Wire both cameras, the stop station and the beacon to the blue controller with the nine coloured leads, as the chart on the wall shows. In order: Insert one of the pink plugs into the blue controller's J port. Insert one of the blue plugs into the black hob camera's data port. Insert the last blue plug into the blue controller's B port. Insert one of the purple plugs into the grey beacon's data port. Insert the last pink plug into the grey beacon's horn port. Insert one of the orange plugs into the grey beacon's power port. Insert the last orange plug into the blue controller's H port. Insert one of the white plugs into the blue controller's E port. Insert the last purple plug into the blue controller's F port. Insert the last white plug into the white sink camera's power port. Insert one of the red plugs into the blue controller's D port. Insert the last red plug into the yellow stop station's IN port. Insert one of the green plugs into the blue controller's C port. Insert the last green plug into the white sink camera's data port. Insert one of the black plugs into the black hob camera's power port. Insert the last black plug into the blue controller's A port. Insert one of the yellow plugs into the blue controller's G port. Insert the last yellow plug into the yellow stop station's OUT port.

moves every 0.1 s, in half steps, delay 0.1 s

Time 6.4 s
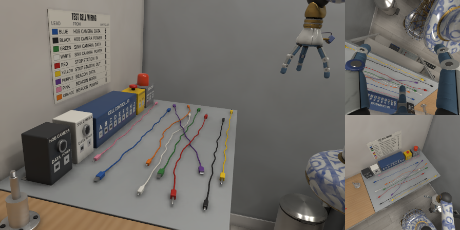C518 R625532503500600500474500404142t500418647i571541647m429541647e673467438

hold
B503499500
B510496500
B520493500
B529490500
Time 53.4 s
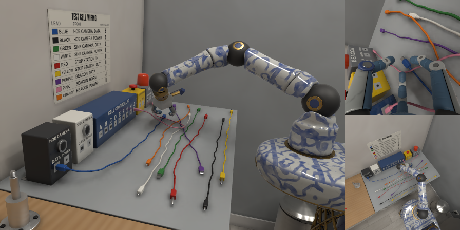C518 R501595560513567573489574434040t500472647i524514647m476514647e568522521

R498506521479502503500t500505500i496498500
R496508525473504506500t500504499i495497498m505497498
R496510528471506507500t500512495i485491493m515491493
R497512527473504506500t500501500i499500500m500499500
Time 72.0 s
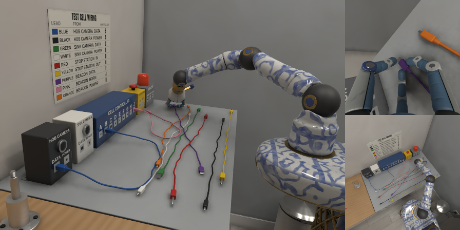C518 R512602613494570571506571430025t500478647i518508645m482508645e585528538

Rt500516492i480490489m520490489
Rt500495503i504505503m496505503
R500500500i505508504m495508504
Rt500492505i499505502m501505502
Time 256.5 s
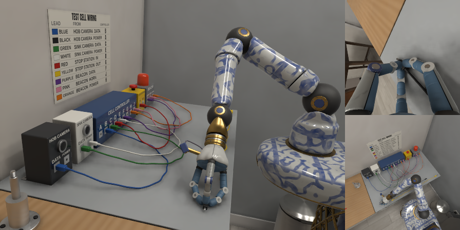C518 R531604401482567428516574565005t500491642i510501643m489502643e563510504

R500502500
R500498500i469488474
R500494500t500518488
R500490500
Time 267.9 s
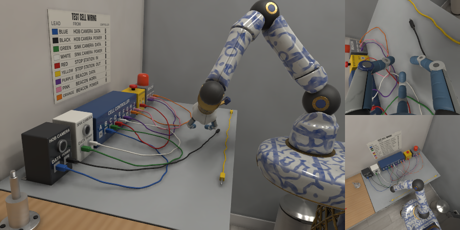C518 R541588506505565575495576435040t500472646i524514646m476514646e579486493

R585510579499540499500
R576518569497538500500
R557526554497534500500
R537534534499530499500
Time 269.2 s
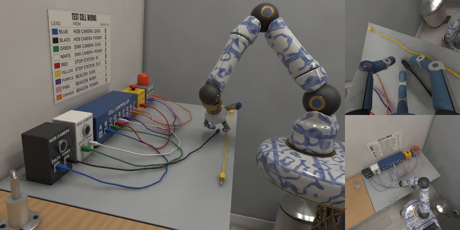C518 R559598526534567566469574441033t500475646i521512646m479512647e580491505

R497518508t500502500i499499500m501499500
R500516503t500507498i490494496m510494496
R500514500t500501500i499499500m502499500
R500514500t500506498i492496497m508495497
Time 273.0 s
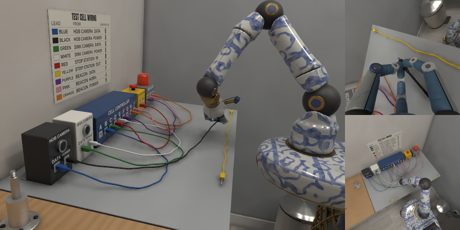C518 R558591527534567566469574441002t500495641i511502643m490502643e585487503

R470478479503472500500
R457476471503464500500
R442482460503460500500
R431492454503456500500
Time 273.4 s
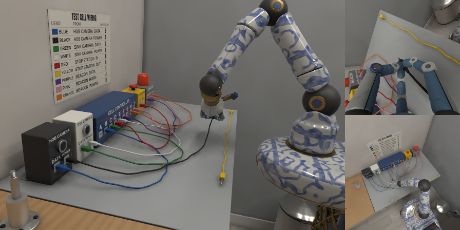C518 R547586521516566574486576436002t500495641i511503643m490502643e585484497

R423498451503454500500t500513491i467489472m534489472e479508486
R423498451503456500500e478510490
R423498451503456500500
R423500451503454500500
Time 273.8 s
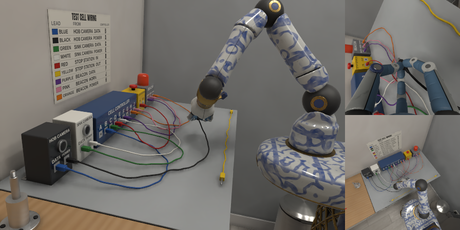C518 R532586512494564577505577436002t500495641i511503643m490502643e581485495

R423500451503454503500t500512492i466489471m534489471
R422502450501454504500
R423502451501454501500
R423502454501454501500
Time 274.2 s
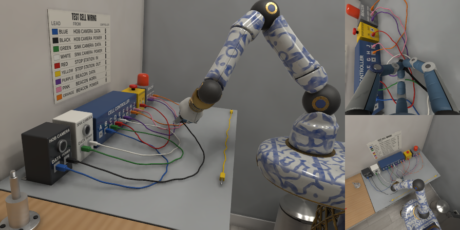C518 R512586500466562570528578444002t500495641i511503643m490502643e576488491

R422502452501452504500t500511493e486514505
R422504452501452504500m535489470
R422504452501454504500i466489470
R422504452501454504500
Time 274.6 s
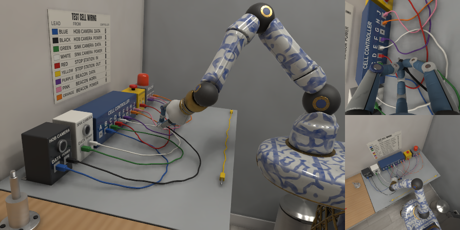C518 R494586489443561556543580458002t500495641i511502643m490502643e573491492

R423504454500454503500i465489470
R423506457500454503500t500510494
R424510464501456504500
R429514473500462503500i465489469m535489469
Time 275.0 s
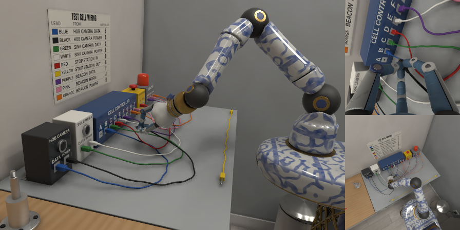C518 R479587480429559538553581472002t500495642i511502643m490502643e570494493

R440518484498470504500
R448520493498476504500
R456522499499482501500t500510494m536490469
R464520503499488501500
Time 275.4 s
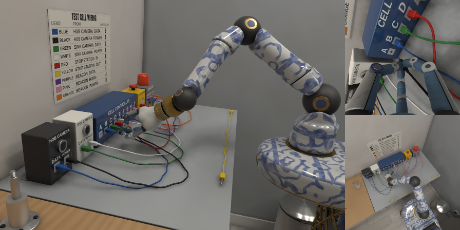C518 R466591476422558523556581484002t500495642i511502643m490502643e566501496

R480512505499492501500t500509494
hold
hold
Rt500509495
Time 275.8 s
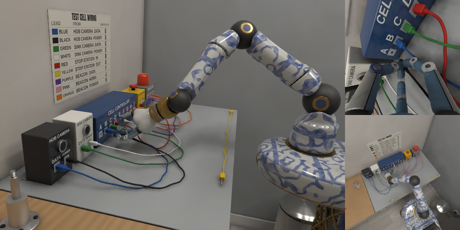C518 R462594476421558519556581486002t500494642i511502643m490502643e564504498

R497500500
R487500498501500501500m536490468
R476502497
R472502499500502503500t500508495
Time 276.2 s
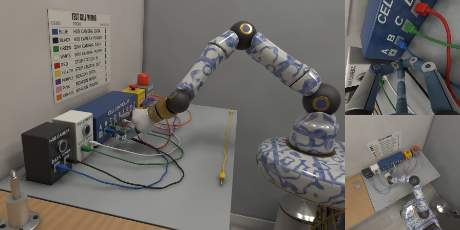C518 R459594476420557519556582487003t500494642i511502643m490502643e562506497

R472502499
R476500500
R484500504i464490468
Rt500508496
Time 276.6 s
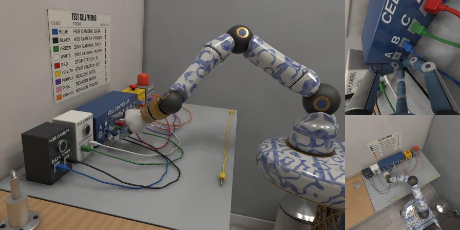C518 R454594476420557519555582486003t500494642i511502643m490502643e560509496

R497500500i464490469
Rt500507496i465490469m536491469
Rm536491468
Ri464490468
R497498500
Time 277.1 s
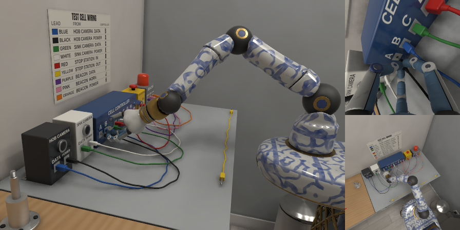C518 R454594476420557519555582486003t500494642i511502643m490502643e560509496

R493498501501498501500
R489498502i464490469
R489498502500500500500t500506497
Ri465491470m536491469
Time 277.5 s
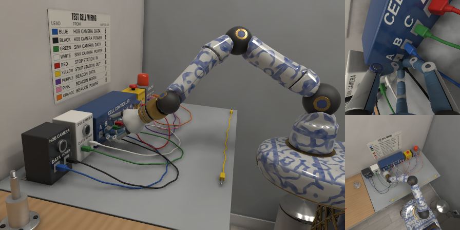C518 R453594476419556519555583487003t500494642i511503643m490502643e559509496

hold
hold
R491498502i464491469m536491468
R487498504
R487498504t500505497m536492469
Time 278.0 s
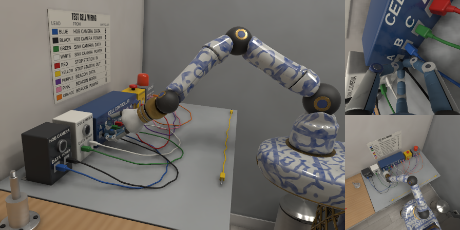C518 R452594476420556519555583487003t500494642i511503643m490502643e559510495

R487498504m536491470
R486502505t500504498
R486506505m536492469
R484504506i465489470
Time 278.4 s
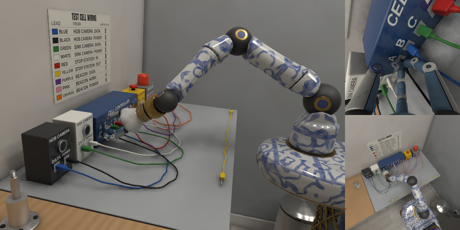C518 R451594476420557519555582487003t500495641i511505643m489503643e559510495

R483502508t500503499
Rt500516488i471484476m530486475
hold
hold
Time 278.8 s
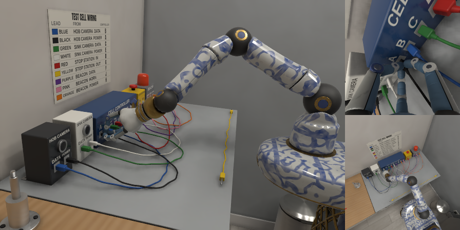C518 R450594477420557519555582487002t500496641i511505643m489503643e559510495

hold
R497502503t500514490m531486475
R503500500t500511493i476488483m524489483
R503500500t500504497i491496495m509496495
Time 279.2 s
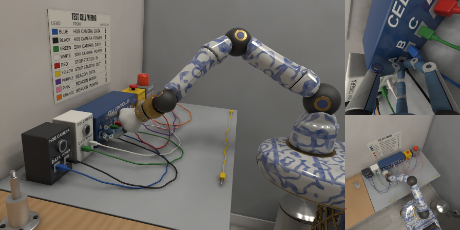C518 R450594477420556519555583487002t500496640i511504643m489502643e559510495

R503498500t500500499i500501500m500501500
R504494499
R509488498t500501500
R520482495t500499500i499500499m501500499
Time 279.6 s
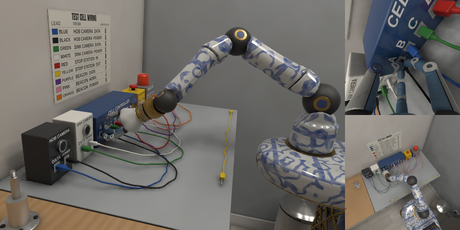C518 R451593477420556519555583487005t500496640i513505644m487503644e559509495

R529476493t500496500i502502499m498502499
R531476493t500492501i503503500m497503500
R530478494t500489504i504503502m495505502
R519486497t500489505i504503503m495505503
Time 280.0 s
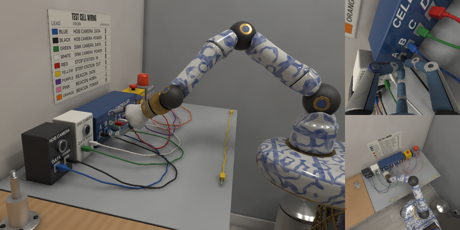C518 R456589475419556519554583487009t500492640i514507643m487505643e563504496

Rt500491505i504503503m496504503
Rt500494503
Rt500496502m499502501
R504498499500498500500t500495501i503502501m497502501
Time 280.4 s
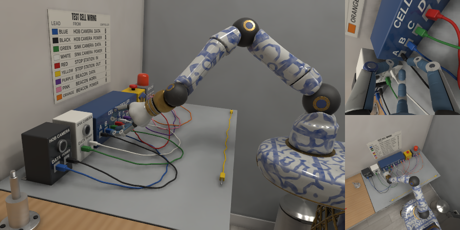C518 R458587475420556519555583487024t500481646i518510646m482509646e564502495

R519490494499488499500t500492500i506504500m494504500
R540482488500476497500
R566484480500464497500t500496500
R585490471500454497500
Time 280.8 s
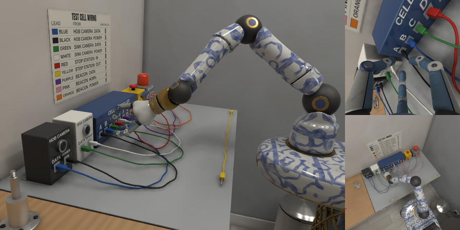C518 R463585473419557512556582492036t500473646i522513646m478513647e568498498

R599498464499446496500
R607502460500442494500
R609504460500442494500
R609506460499442496500
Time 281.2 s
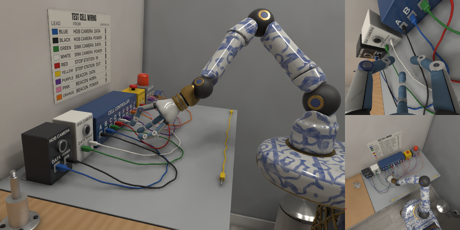C518 R486584463423560479557580517040t500472647i524514646m476514647e585493514

R608506458500440497500
R608506458500440497500
R610508457502440496500
R608508458502440496500
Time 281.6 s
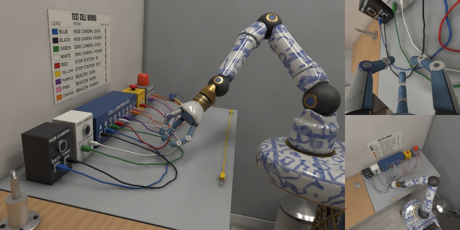C518 R507586455437562453549579538040t500472647i524514646m476514647e594496525

R607508457502440496500
R604508457502440496500
R594516461502446496500
R578524467500452497500
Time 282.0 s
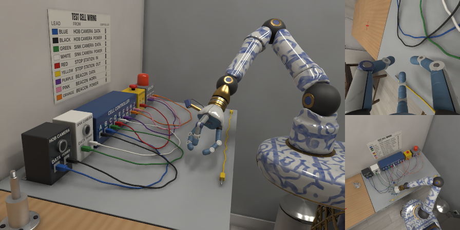C518 R530588445463565433530576557040t500472647i524514646m476514647e601500533

R553532478501462499500
R532536487501474499500
R516524494500486497500
hold
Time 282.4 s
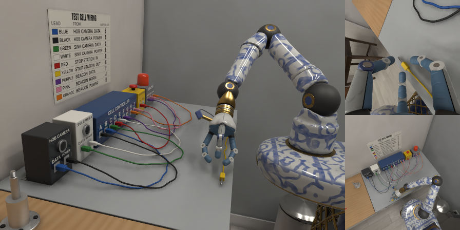C518 R543594439483566426514575564040t500472647i524514646m476514647e597506535

hold
hold
R508508490501502501500t500505500i497498500m504498500
R515516481501506501500
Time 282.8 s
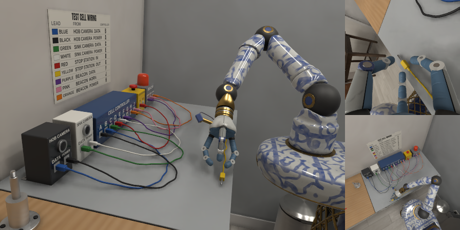C518 R544595439485566426513575564040t500472647i524514646m476514647e597507536

R515520481500506500500t500505500i497498500m504498500
R512522486500504500500i496498500m503498500
R507520493t500506498i493496498m508496497
R502516496500502500500t500501500i499500500m501499500
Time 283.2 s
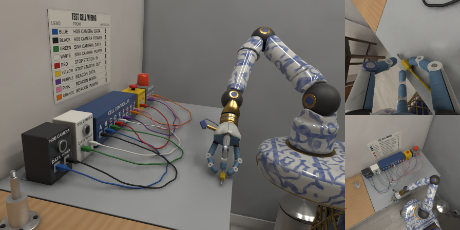C518 R547601435482566427515575564028t500478646i519511646m481511646e592508534

R500516500t500504499i496498499m504498499
R499514501t500498501i502501501m498501501
R500508500m498501501
hold
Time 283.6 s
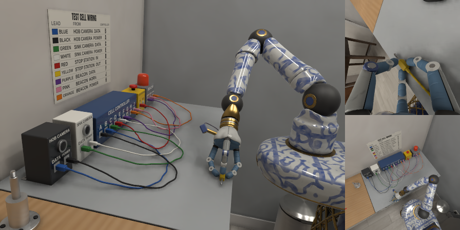C518 R547603435482566427515575564023t500480646i517508645m483508645e591510535

Ri502503502m497504502
Rt500502500i500502502m500503502
Rt500503499i498501500m502501500
Rt500510496i490496496m510496496
Rt500515493i483492490m518492490
R499502499t500498501i502503502m498503502
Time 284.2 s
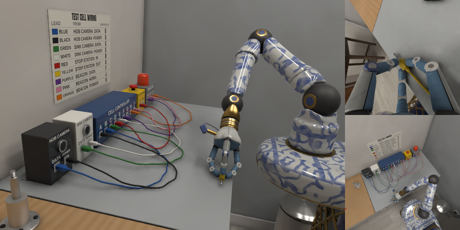C518 R547603435482566427516575564012t500488643i513506644m487505644e591510535

R500502500m495506503
Rt500490505i505507504
Rt500496501i503505502m497505502
R500504500t500504498i496501499m504500499
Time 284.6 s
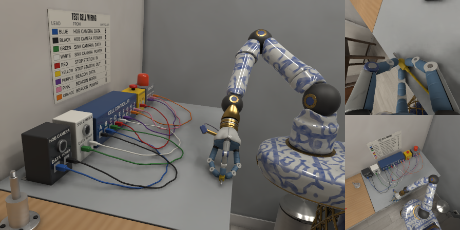C518 R547603435482566427515575564019t500480647i515506645m485506645e591510535

Rt500511495i489496495m511496495
Rt500516493i482493490m518492490
R500504500t500515493i480492488m520491488
Rt500507497i484495491m516494491
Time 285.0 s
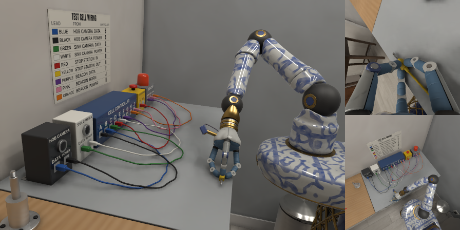C518 R547604435482566427515575564009t500489643i513504644m487503644e590511535

R500502500t500505497i485496492m515496492
Rt500514492i475490483m525490483
R500504500t500520486i468486474m532486474
Rt500521486
R500502500
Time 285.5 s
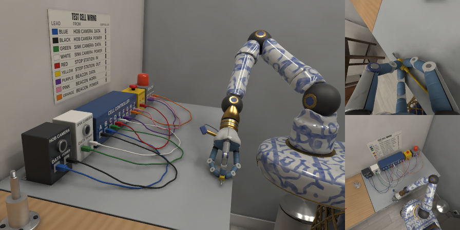C518 R547604435482565427515576564008t500489643i512503643m488502644e590511535

R500498500
R500494500t500520487
R500490500t500519488m532488474
R500486500
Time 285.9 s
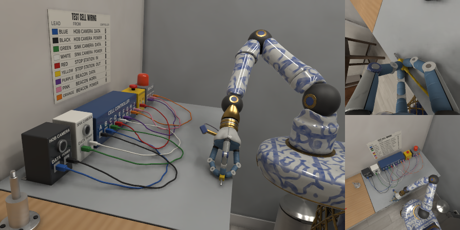C518 R547603435482566427516575564006t500492641i512503644m488503644e591511535

R500482500
R500478500t500516489i468487474m533487473
R500468500
R500462500
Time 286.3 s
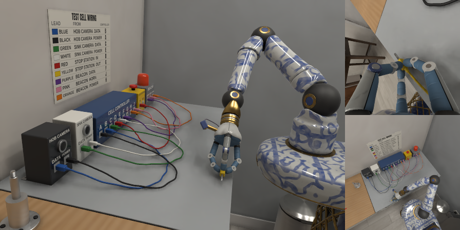C518 R547599435482566427516575564006t500492641i512503644m488503644e593507534

R500464500
R500468500i467488473
R500480500
hold
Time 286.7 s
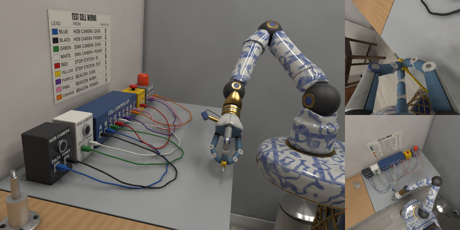C518 R547591435482566427516575564006t500492641i512503644m488503644e599501532

hold
hold
R494488511500510500500t500516490m534488473
R486478526499520501500
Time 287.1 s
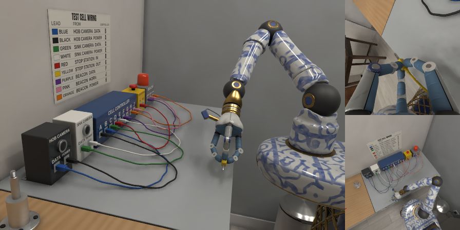C518 R547591435481566427516575564006t500492641i512503644m488503644e598502533

R475474547497530500500
R462478565497538500500
R451486580499540501500t500515490i466489473m534488472
R446494590497542503500
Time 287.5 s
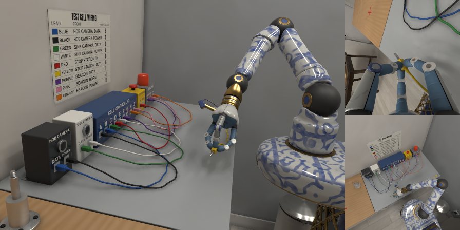C518 R538586450462565434533576556006t500492642i512503644m488503644e612498534

R443498592497542503500
R442500594499542501500
R442500594499542501500i466488472m535488471
R443500592500542503500t500514491
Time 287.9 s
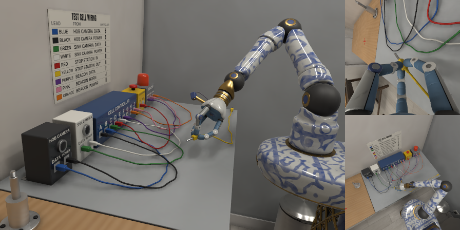C518 R527585468445563446546578544006t500492641i512504644m488503644e618498536

R445502594500542503500
R443502592500542503500
R442502591499544501500i465489472
R442502591501544501500e477490486
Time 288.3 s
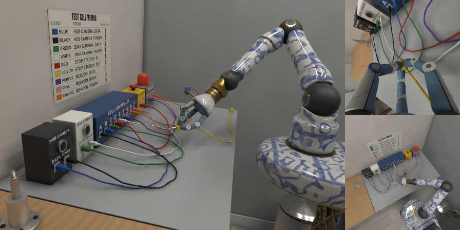C518 R513586491428561467556579524006t500492642i512503644m488503644e619499537

R440504592501542501500m535488470e468488483
R440504592500542503500i465489471
R440504592500544503500t500513492
R441504589501542501500
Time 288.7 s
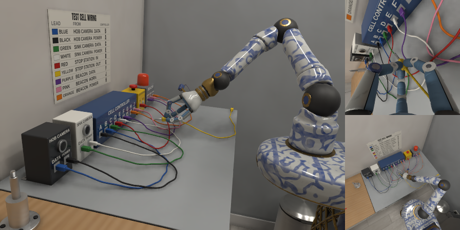C518 R500587513421560491560580505006t500492642i512504644m488503644e611498535

R442508579501538501500m536488470
R444512567503534503500
R448518550501528501500
R452520533503522500500m536489469
